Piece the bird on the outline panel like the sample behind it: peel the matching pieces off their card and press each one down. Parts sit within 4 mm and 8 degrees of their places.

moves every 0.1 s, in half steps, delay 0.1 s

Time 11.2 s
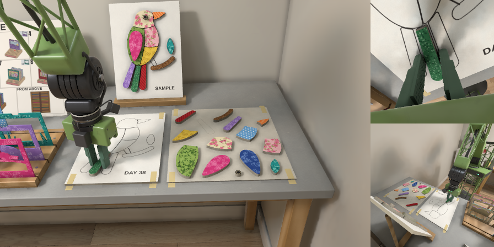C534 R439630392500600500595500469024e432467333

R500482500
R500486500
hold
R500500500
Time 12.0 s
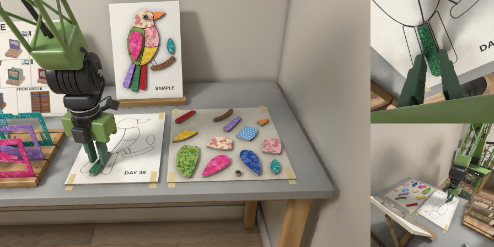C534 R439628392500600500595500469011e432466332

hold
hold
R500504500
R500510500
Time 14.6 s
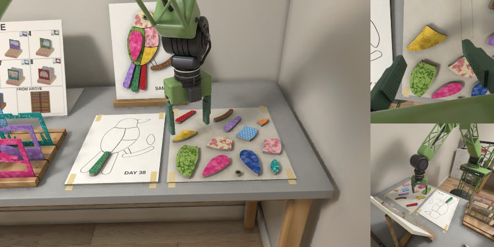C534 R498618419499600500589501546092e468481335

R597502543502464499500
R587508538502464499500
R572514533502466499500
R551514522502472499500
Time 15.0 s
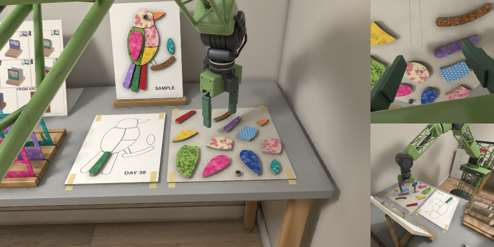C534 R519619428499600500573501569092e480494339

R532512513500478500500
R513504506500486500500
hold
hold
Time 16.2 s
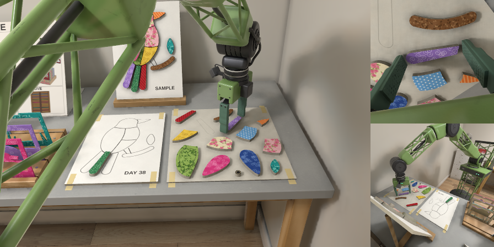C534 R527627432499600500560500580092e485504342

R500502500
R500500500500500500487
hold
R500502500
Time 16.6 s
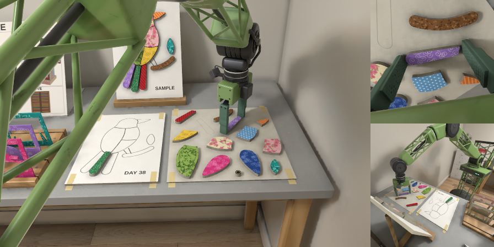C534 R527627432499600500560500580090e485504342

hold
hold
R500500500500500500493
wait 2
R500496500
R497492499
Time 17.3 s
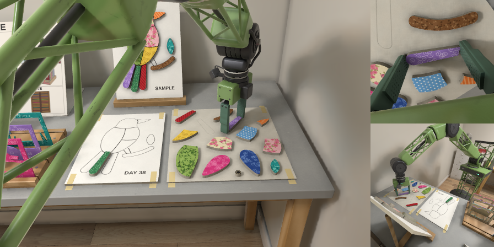C534 R527627432499600500560500580085e485505342

R488484496
R475478490500498500500
R456472482499496498500
R439474477499494498500
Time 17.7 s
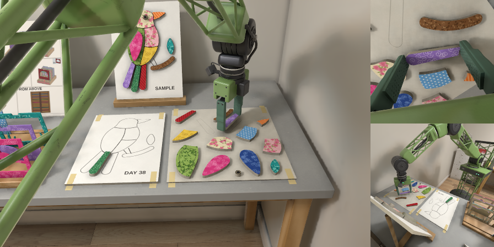C534 R523623430500600500559500581085e483501341

R420478470500492500500
R410482464500492500500
R405490465500494500500
R405498465498494501500
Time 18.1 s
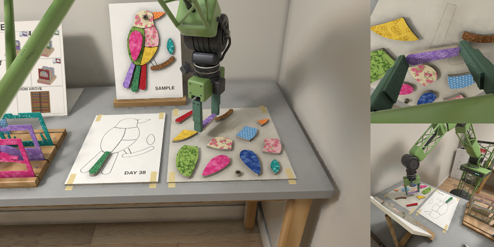C534 R505619423501600500554499584085e473488338

R404500463498492501500
R404498463500492500500
R405498465500494500500
R405500465499494503500
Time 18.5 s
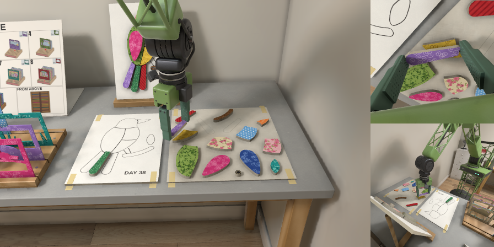C534 R482619414501600500549499587085e458475334

R404500463499494503500
R404500463498492501500
R405500465500492500500
R405500465500494500500
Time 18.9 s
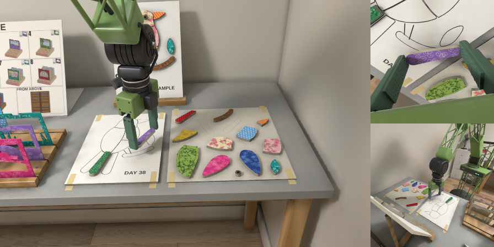C534 R463619407500600500545500589085e449470333

R404502463498494501500
R406508466498492501500
R418512471500492500500
R432516474500494500500
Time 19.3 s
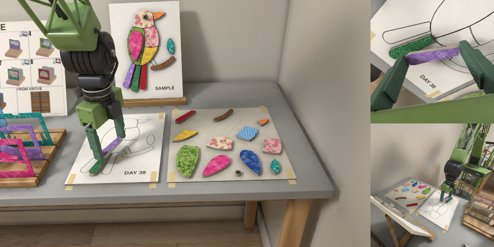C534 R443620400500600500540500592085e436465331

R453516482498494501500
R472512489
R487506494
hold
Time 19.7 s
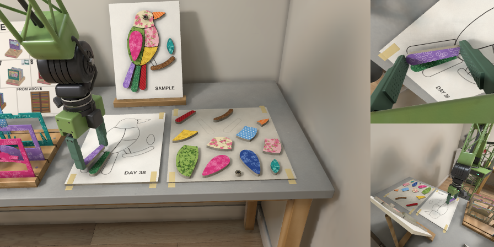C534 R434623396500600500537500593085e429464331

R500500500
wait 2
R500504500
R500508500
R500512500
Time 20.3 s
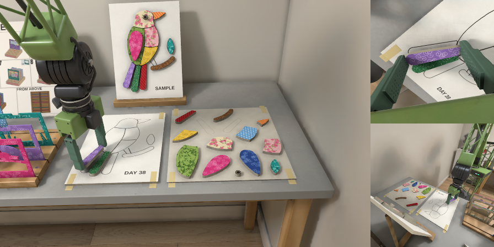C534 R433624396500600500537500593085e429465332

R500514500
R500512500
R500506500
R500502500
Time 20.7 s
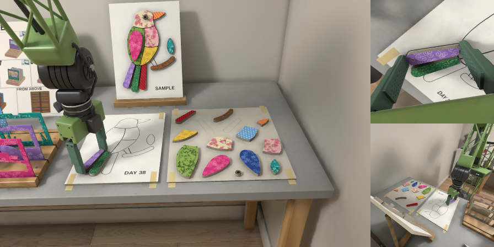C534 R433626396500600500537500593085e429466333

R500500500500498500510
R500502500500498500505
hold
hold
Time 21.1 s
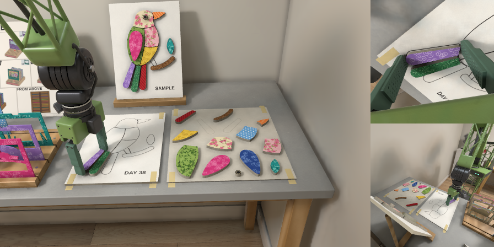C534 R433627396500600500536500593092e429467333

hold
hold
R498490501
R500482500
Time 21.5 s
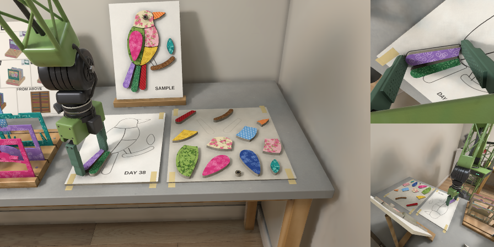C534 R433627396500600499536501593090e429467333

R501486497
R500498496
hold
R499500498
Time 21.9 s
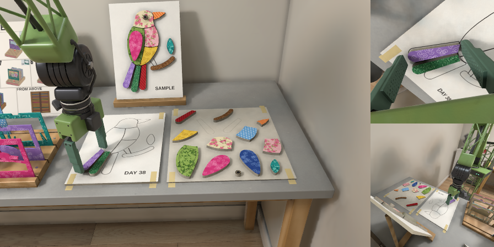C534 R433624395500600500536500593090e428465332

R500500500500500500460
R500500500500500500460
R500500500500500500460
R500500500500500500460
R500500500500500500466
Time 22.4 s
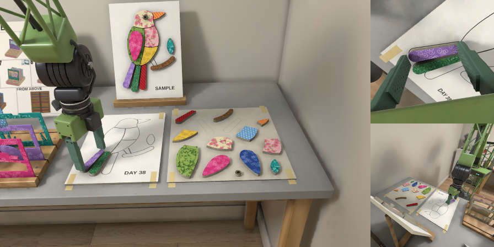C534 R433624395500600500536500593070e428465332

hold
hold
hold
R500502500
R500512500
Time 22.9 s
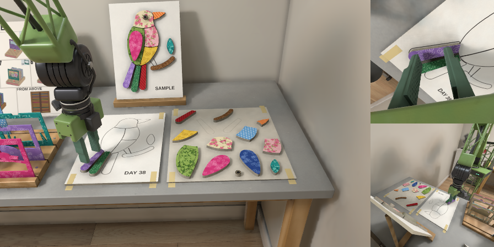C534 R433624395500600500536500593036e428465332

R500522500
R500522500
R500514500
hold
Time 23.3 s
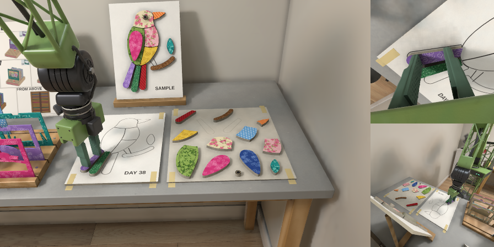C534 R433628395500600500536500593035e429467333

hold
R500502500
R503494501500502500500
R509486506500504500500
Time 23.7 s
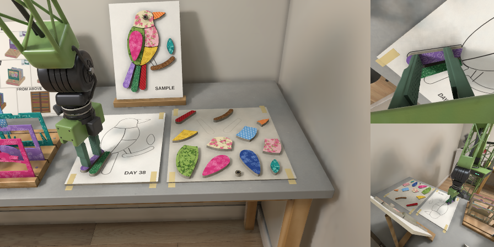C534 R433627396500600500537500593036e429467333

R519478516500506500500
R536472532500510500500
R551470541500512500522
R566474553500514500500
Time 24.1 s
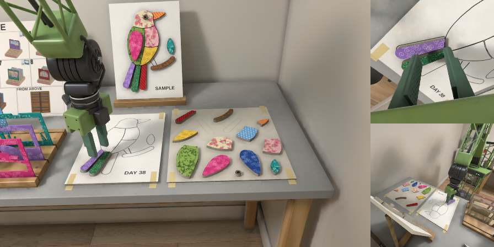C534 R439622400500600500542500591036e431466332

R576482561500516500540
R578490565500514500533
R579496564500514500530
R579500564502516499500
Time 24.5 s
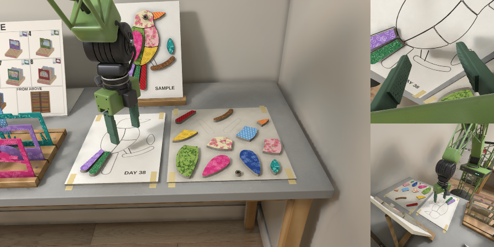C534 R455619414500600499551501586081e441471335

R578502562502516499500
R578500565502514499500
R578500565500514500500
R578500565500514500500
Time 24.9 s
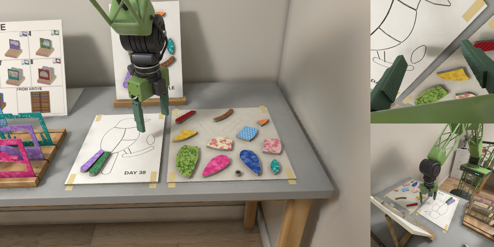C534 R473619428500600500561500579090e451481340

R577504563502516499500
R567508555502516499500
R556512545502514499500
R539514532502512499500
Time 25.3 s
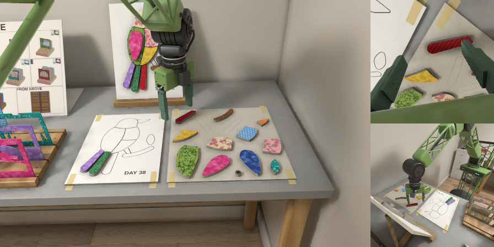C534 R488620440500600499570501571090e460494346

R523514519502510499500
R511506507
R504502502
R500500500500500500500
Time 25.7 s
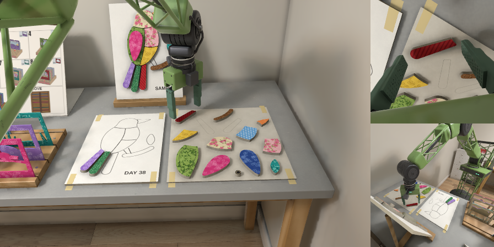C534 R493622444500600500574500567090e464500348

hold
R500502500
R500514500
R500524500
R500526500
R500520500
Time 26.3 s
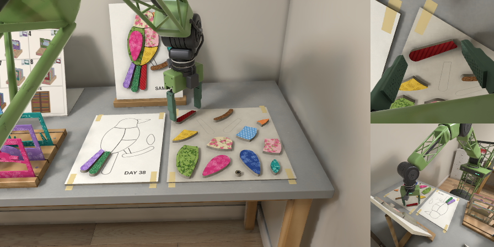C534 R493624444500600500574500567090e464502349

hold
R500504500
R500500500500500500486
hold
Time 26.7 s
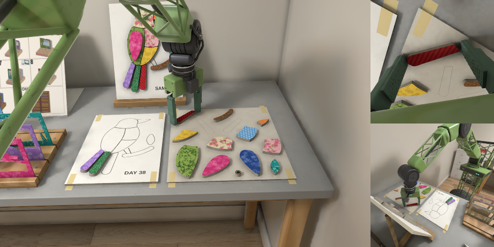C534 R493627444500600500574500567090e464503350

hold
R500500500
hold
R500500500500500500493
hold
R500500500500500500504
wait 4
R500496500
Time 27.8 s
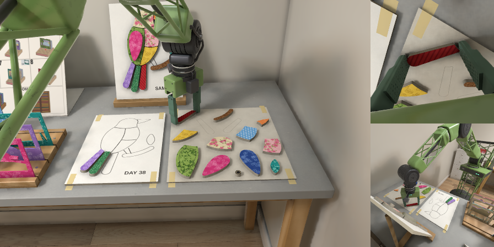C534 R493627444500600500574500567082e464504350

R497492499
R490484492500496500500
R481478481500492500500
R466474464500486500500
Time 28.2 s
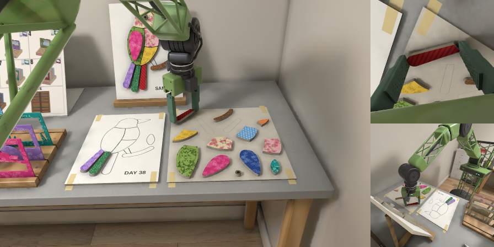C534 R491624442500600500572500570082e463499348

R452476450500480500500
R438476435500478500500
R430482426498476501500
R427490423498476501500
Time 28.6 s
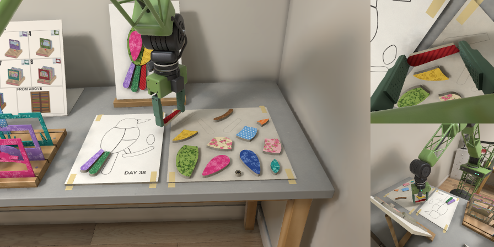C534 R480620431500600501561499579082e458488343

R427498423498478501500
R425498424498478501500
R425500424498478501500
R427504423500478500500
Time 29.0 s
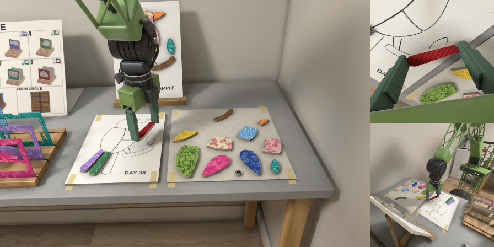C534 R464619414500600500547500588082e448474336

R429508424500476500500
R437512433498476501500
R447516446498478501500
R463516464498482501500
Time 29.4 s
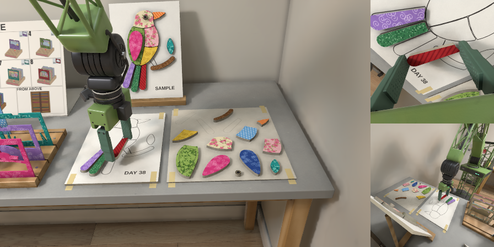C534 R449621399500600501530499595082e440465331

R476512477500486500500
R489508490
R498502497500498500500
hold
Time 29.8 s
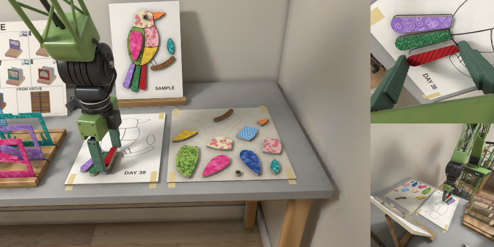C534 R445623394500600501522499598082e436464330

hold
R498502501
R498508501
R500512500
R500514500
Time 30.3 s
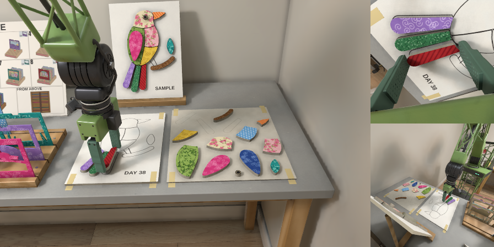C534 R445624394500600500522500598082e436465331

R500512500
R500508500
hold
R500502500500500500510
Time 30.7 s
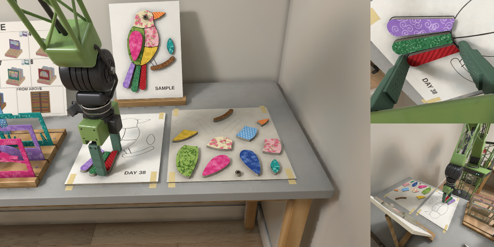C534 R445627394500600500522500598082e436466332

R500502500500500500505
hold
hold
hold
